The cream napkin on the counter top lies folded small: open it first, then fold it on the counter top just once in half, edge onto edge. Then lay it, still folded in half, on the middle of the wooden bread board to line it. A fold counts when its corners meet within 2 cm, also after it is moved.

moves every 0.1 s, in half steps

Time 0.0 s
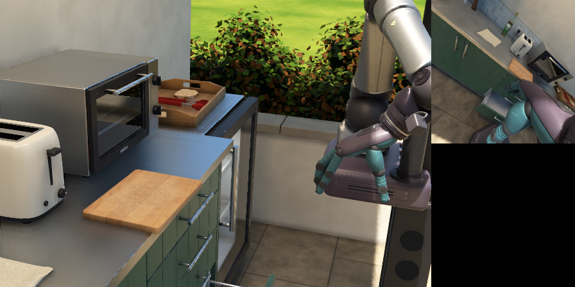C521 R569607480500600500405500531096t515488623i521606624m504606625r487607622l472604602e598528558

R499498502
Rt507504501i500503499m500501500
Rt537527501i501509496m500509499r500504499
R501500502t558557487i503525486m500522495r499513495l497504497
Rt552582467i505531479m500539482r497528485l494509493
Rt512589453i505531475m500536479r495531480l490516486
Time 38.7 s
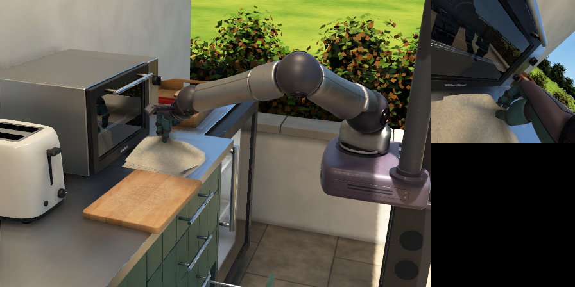C521 R468639637486594530461467586000t515535626i525552626m507550627r489543555l478542551e551567544

hold
hold
hold
hold
R501502504500486500500
R500504508500472500500
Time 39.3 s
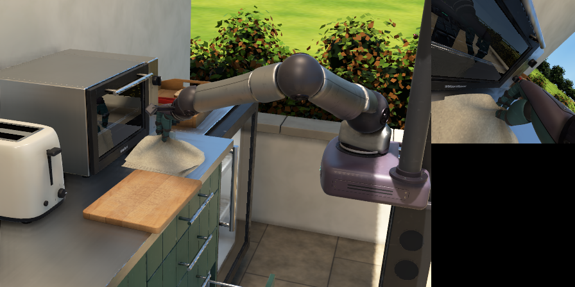C521 R468638636485594532460465585000t515535626i525552626m507550627r489543555l478542551e551568543

R500506513499460498500
R500508513499454498500
R499508512499452498500
R497508512498452499500
R497508512498454499500
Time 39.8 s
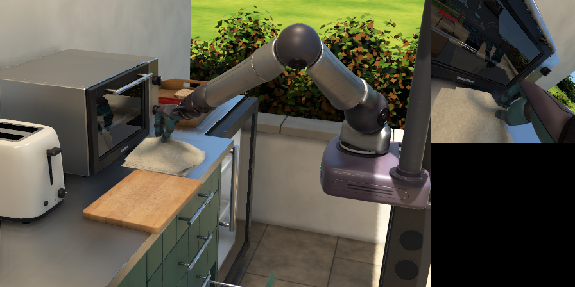C521 R467640639478594525434467567000t515535626i525552626m507550627r489543555l478542551e551554555

R497506510496454499500
R499506510497454497500
R497506510496452499500
R497506512498452499500
R497506512498452499500
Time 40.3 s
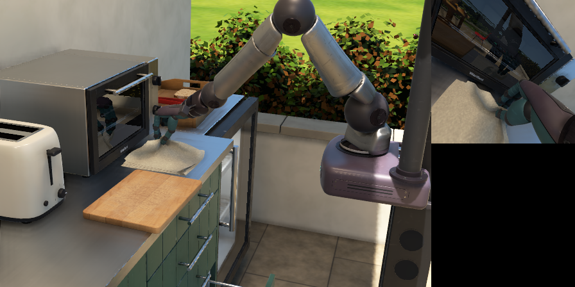C521 R466642640473595516417469545000t515535626i525552626m507550627r489543555l478542551e551540580

R497504512498454499500
R497504512496454499500
R497506512496454499500
R497506512497456497500
R499504510499468498500
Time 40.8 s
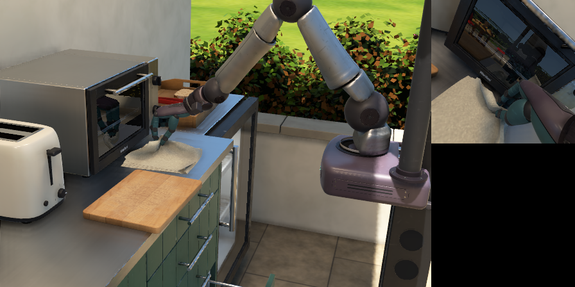C521 R464643642471595505406470514000t516535626i525552626m507550627r489543555l478542551e553535605

R500502506498482499500
hold
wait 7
Rm499492496
R503500503t500508497i499501500m500501498r500498502l500499501
R501502502t499492499i500515501m500516500r500499504l501497504
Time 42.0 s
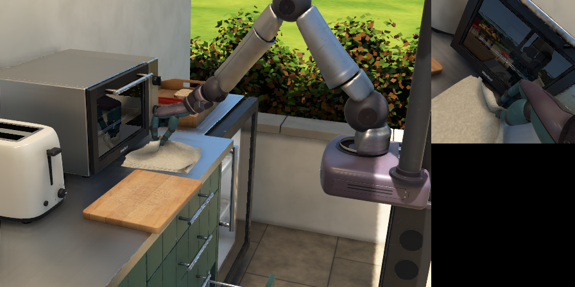C521 R464644643471596503405470510001t516536626i525552626m507551627r489543556l478542551e553535610

R501504502t499482499i501524501m500523500r501498509l501499506
R501504502t499479499i500519499m499519499r500499505l501499505
R501504502t500486500i499513499m500514499
Rt500495500r500500502l500500502
Rl500500502
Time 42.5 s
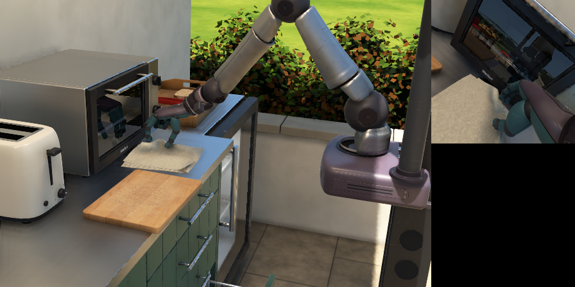C521 R464645643471596503405471510044t515517625i524576626m506575625r490541563l478540557e552536610

R504492499499502496500m500501500
R507484498499506489500r500500502
R510476495498510485500l501500501
R510474493498512485500r500499501
R515478490497518482500
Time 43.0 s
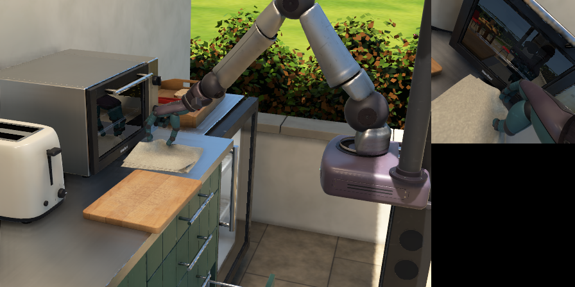C521 R465642642477597503404477514044t515517625i524576626m506576625r490541566l479540559e556533612

R519488487495522482500
R521496485495528482500l500499500e543490565
R522500483495528482500e539496574
R524500482497530482500e531500563
R527502479495532482500
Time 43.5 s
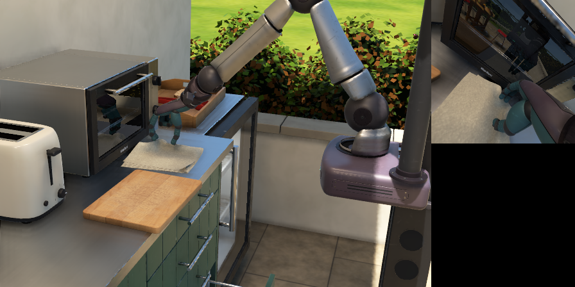C521 R469641639490599502406490532044t515517625i524576626m506576625r490540566l479539559e564531622

R527504479495528482500
hold
hold
hold
hold
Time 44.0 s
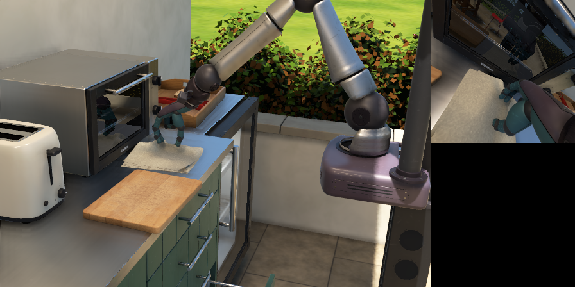C521 R473642636498600501410498543044t515517625i524576626m506576625r490540566l479539559e565531624

R502500501
R503502497500502500500
R508512481500506500500
R510524465500512500500
R511536464500512500500
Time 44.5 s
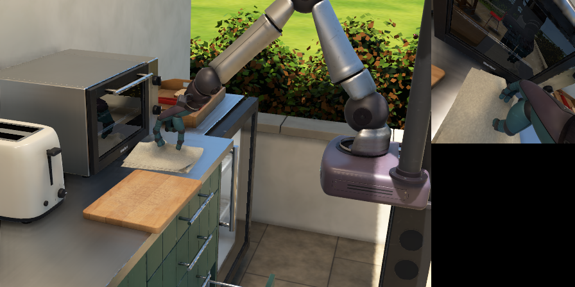C521 R473644633498600501411498547044t515517625i524576626m506576625r490540566l479539559e564531621

R508544473500510500500
R506538487
R504528495
R504518499
R504514501
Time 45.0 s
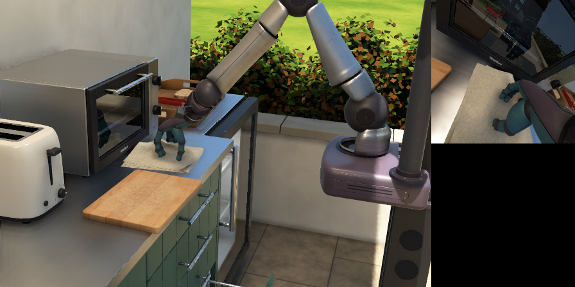C521 R474651631499600501413498549044t515517625i524576626m506576625r490540566l479539559e558533615

hold
hold
hold
hold
R507504490500504500500
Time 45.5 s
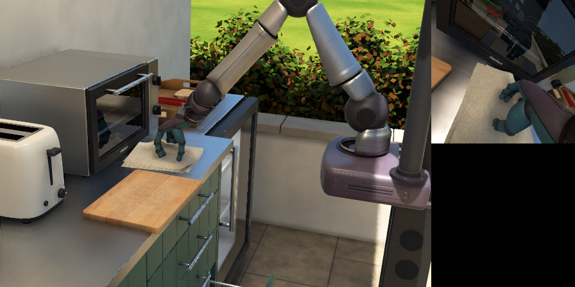C521 R474651631499600501413499549044t515517625i524576626m506576625r490540566l479539559e558533615

R513504479500510500500t500500499
R518504468500514500500
R521504463500514500500
R523504463500516500500t501499500i500499499
R521504463500516500500t501499501m500499500
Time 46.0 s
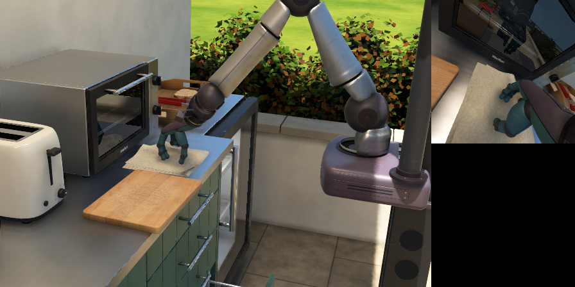C521 R477651625499600501418498557043t514518624i524576625m506577625r490540566l479539559e558532610

R520504462500516500500e499498481
R515504463500516500500t502498501
R510504472500512500500
Ri500500501
Rt502496501
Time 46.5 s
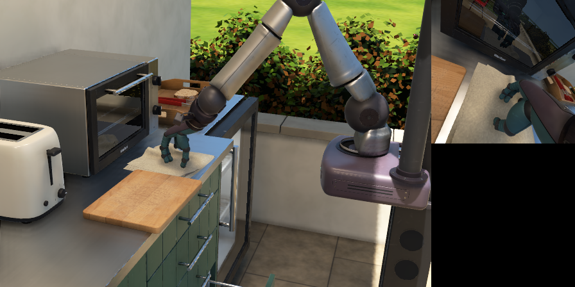C521 R479651619499600501423498564042t514519624i524576625m506576625r490540566l479539559e558532607

hold
hold
R502486499t502496501
R502468501500502500500
R500458508500514500500t502496500
R499456518500526500500t500500499
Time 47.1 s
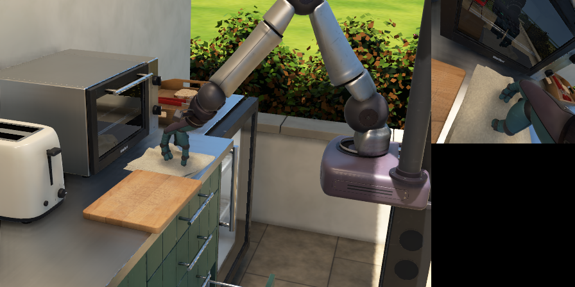C521 R479648619499600501425499566046t516515625i524576626m506576625r490540566l479539559e561530607

R496464526498538499500t499502499
R495468530498544499500
R495470530498546499500
R495472530498546499500t499501500
R495472530500546500500
